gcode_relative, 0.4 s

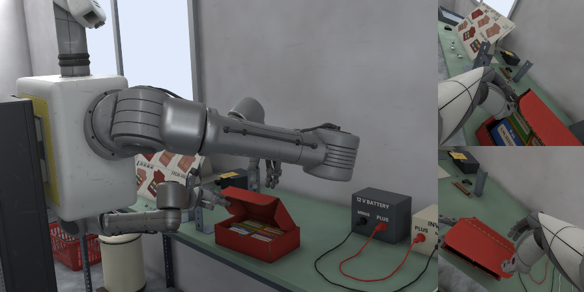R 561 -6 208, -14 -3 -99, 97 20 -15, 57, tips 13 14 134, 25 87 135, 7 87 135, -11 43 71. L 529 135 122, 84 -34 -43, -33 -94 9, 2, tips 17 -40 133, 26 -59 135, 7 -59 135, -11 -46 61. Base. Camera -265 -996 613, 55 81 -22, 82 -57 -5

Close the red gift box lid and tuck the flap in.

T1 G91 G1 X-0.2 Y4.0 Z-8.2 A0.2 B-0.3 C0.1 S56.9
T2 G91 G1 X0.0 Y0.0 Z0.0 A0.0 B0.0 C0.0 S0.0
